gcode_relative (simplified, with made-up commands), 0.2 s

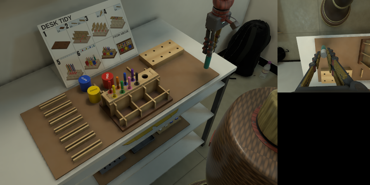R 359 -388 933, 1 0 -100, 37 93 0, 23. Base. Camera 182 521 1604, 35 -58 -74, -86 -51 -1

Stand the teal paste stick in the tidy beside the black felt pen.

G91 G1 X26.7 Y34.7 Z16.8 A0.0 B0.0 C0.0 S0.2
